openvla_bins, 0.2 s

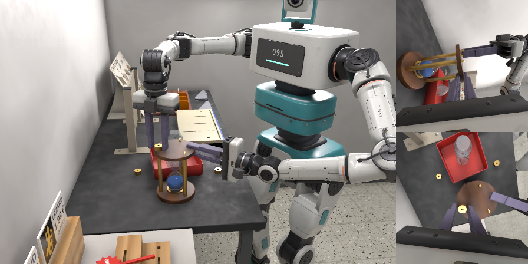R -122 39 1014, -1 91 42, 95 14 -29, 35. L -21 52 1041, -87 -21 44, 0 -91 -42, 10. Base. Camera 645, 0 -91 -42

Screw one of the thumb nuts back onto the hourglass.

128 128 128 128 128 128 2 128 128 128 128 128 128 3 128 128 128
